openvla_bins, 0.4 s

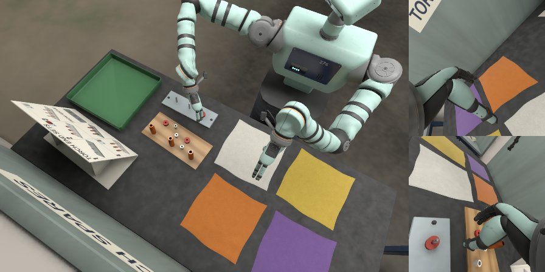R -30 -101 1058, -1 42 91, 29 87 -40, 46, tips 12 10 105, 17 69 105, 4 69 106. L 191 93 801, -2 42 91, 47 -79 38, 81, tips 13 10 103, 18 -89 104, 3 -89 105. Base. Camera 1028, 2 -42 -91

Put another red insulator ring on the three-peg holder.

100 177 108 128 128 128 147 128 128 128 128 128 128 128 128 128 128 128 128 128 128 128 255 128 128 128 128 128 128 128 128 128 128 128 128
